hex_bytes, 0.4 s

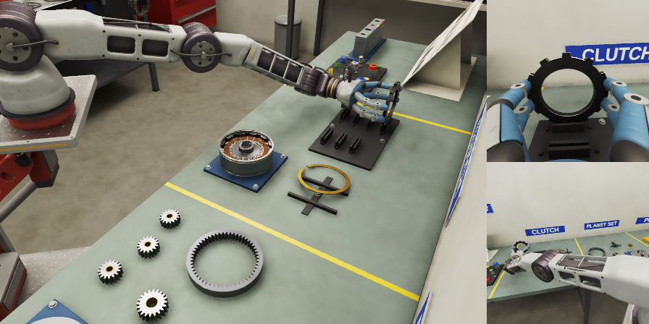R 407 554 974, 83 0 -55, -55 1 -83, 107, tips 19 -62 148, 18 61 147, -18 62 147, -18 -63 147. Base. Camera 1524, -1 62 79, 100 1 0

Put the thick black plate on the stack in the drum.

9FC9686265965BEA6344D800800800800800800800800800800800800800800800
